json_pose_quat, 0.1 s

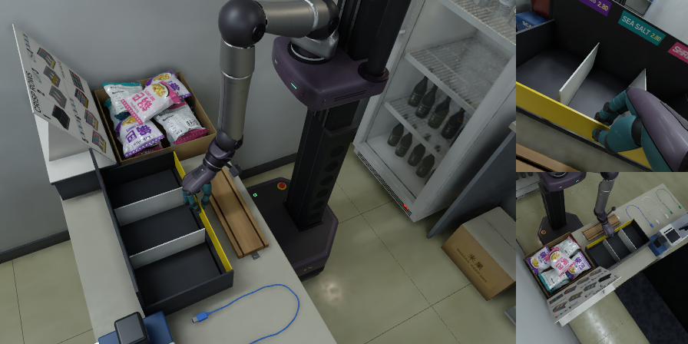R 491 198 906, 3 22 -97, 100 2 3, 0, tips 15 38 124, 24 52 126, 6 52 126, -10 42 56, -22 42 51. Base. Camera 683 838 1896, -32 -55 -77, -90 42 8
{"arm": {"position": [0.491, 0.198, 0.906], "rotation": [0.070, -0.694, -0.711, -0.090], "gripper": 0.000, "thumb": [0.015, 0.038, 0.124], "index": [0.024, 0.052, 0.126], "middle": [0.006, 0.052, 0.126], "ring": [-0.010, 0.042, 0.056], "little": [-0.022, 0.042, 0.051]}, "base": [0.000, 0.000, 0.000]}

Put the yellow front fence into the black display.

{"arm": {"position": [0.505, 0.198, 0.901], "rotation": [0.068, -0.694, -0.711, -0.091], "thumb": [0.016, 0.049, 0.120], "index": [0.023, 0.047, 0.124], "middle": [0.006, 0.046, 0.123], "little": [-0.021, 0.041, 0.051]}}
